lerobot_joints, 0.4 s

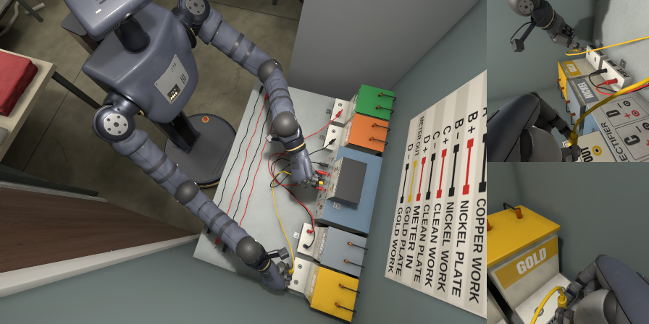R joints 43 12 5 69 1 -65 56, 753 -363 94, 46 34 -82, 59 -81 0, 1, tips 16 36 124, 16 58 126, 6 45 63, -10 43 56, -22 42 51. L joints 60 6 -50 86 25 -61 -40, 687 -62 224, 81 14 -57, -18 98 0, 0, tips 16 -37 124, 16 -59 126, 7 -45 63, -10 -43 56, -22 -41 51. Torso joints 664. Base. Camera 573 -275 975, -17 20 -97, 88 48 -5
{"right_j1.pos": 42.9, "right_j2.pos": 12.4, "right_j3.pos": 5.5, "right_j4.pos": 69.3, "right_j5.pos": 0.6, "right_j6.pos": -64.7, "right_j7.pos": 55.6, "right_grip.pos": 1, "right_thumb_x.pos": 15.7, "right_thumb_y.pos": 36.0, "right_thumb_z.pos": 124.2, "right_index_x.pos": 15.7, "right_index_y.pos": 58.3, "right_index_z.pos": 125.6, "right_middle_x.pos": 6.2, "right_middle_y.pos": 44.9, "right_middle_z.pos": 62.6, "right_ring_x.pos": -10.1, "right_ring_y.pos": 43.3, "right_ring_z.pos": 55.8, "right_little_x.pos": -22.0, "right_little_y.pos": 41.5, "right_little_z.pos": 50.9, "left_j1.pos": 59.9, "left_j2.pos": 6.2, "left_j3.pos": -50.2, "left_j4.pos": 85.9, "left_j5.pos": 25.4, "left_j6.pos": -60.8, "left_j7.pos": -40.4, "left_grip.pos": 0, "left_thumb_x.pos": 15.7, "left_thumb_y.pos": -36.8, "left_thumb_z.pos": 124.2, "left_index_x.pos": 15.6, "left_index_y.pos": -59.3, "left_index_z.pos": 125.5, "left_middle_x.pos": 6.9, "left_middle_y.pos": -45.3, "left_middle_z.pos": 62.8, "left_ring_x.pos": -10.0, "left_ring_y.pos": -43.5, "left_ring_z.pos": 55.8, "left_little_x.pos": -21.7, "left_little_y.pos": -41.5, "left_little_z.pos": 51.0, "t1.pos": 664.3, "forward.pos": 0.0, "left.pos": 0.0, "turn_left.pos": 0.0}

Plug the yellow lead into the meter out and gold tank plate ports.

{"right_j1.pos": 43.7, "right_j2.pos": 11.9, "right_j3.pos": 5.1, "right_j4.pos": 67.6, "right_j5.pos": -0.2, "right_j6.pos": -63.6, "right_j7.pos": 56.0, "right_grip.pos": 0, "right_thumb_x.pos": 18.1, "right_thumb_y.pos": 49.8, "right_thumb_z.pos": 119.3, "right_index_x.pos": 17.7, "right_index_y.pos": 45.0, "right_index_z.pos": 120.7, "right_middle_x.pos": 6.1, "right_middle_y.pos": 45.0, "right_middle_z.pos": 62.6, "right_ring_x.pos": -10.2, "right_ring_y.pos": 43.2, "right_ring_z.pos": 55.4, "right_little_x.pos": -21.4, "right_little_y.pos": 41.1, "right_little_z.pos": 51.1, "left_j1.pos": 59.6, "left_j2.pos": 6.2, "left_j3.pos": -50.3, "left_j4.pos": 85.0, "left_j5.pos": 25.9, "left_j6.pos": -60.2, "left_j7.pos": -40.6, "left_grip.pos": 0, "left_thumb_x.pos": 17.4, "left_thumb_y.pos": -49.4, "left_thumb_z.pos": 120.0, "left_index_x.pos": 17.7, "left_index_y.pos": -45.7, "left_index_z.pos": 121.4, "left_middle_x.pos": 6.9, "left_middle_y.pos": -45.4, "left_middle_z.pos": 62.8, "left_ring_x.pos": -10.3, "left_ring_y.pos": -42.9, "left_ring_z.pos": 55.9, "left_little_x.pos": -21.0, "left_little_y.pos": -40.7, "left_little_z.pos": 51.7, "t1.pos": 664.3, "forward.pos": -0.1, "left.pos": 0.0, "turn_left.pos": 0.0}
